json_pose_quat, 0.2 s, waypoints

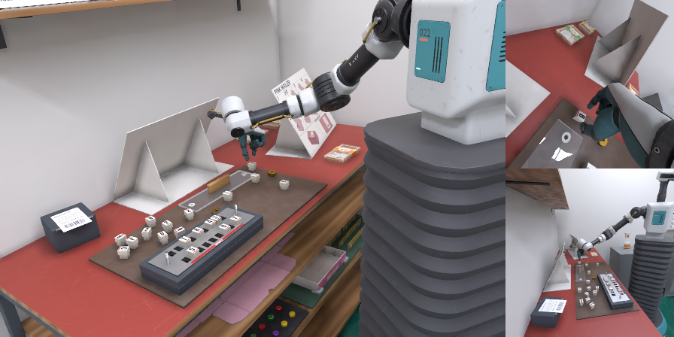R 240 -679 73, 0 0 -100, -76 -65 0, 18, tips 15 24 124, 15 70 125, 7 44 75, -10 40 66, -22 39 60. Base. Camera 656 676 637, -27 -88 -40, -94 33 -7
{"arm": {"position": [0.240, -0.679, 0.073], "rotation": [0.001, 0.908, -0.418, -0.002], "gripper": 0.018, "thumb": [0.015, 0.024, 0.124], "index": [0.015, 0.070, 0.125], "middle": [0.007, 0.044, 0.075], "ring": [-0.010, 0.040, 0.066], "little": [-0.022, 0.039, 0.060]}, "base": [0.000, 0.000, 0.000]}

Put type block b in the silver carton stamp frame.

{"arm": {"position": [0.239, -0.682, 0.066], "index": [0.015, 0.071, 0.126], "ring": [-0.010, 0.040, 0.065], "little": [-0.021, 0.039, 0.060]}}
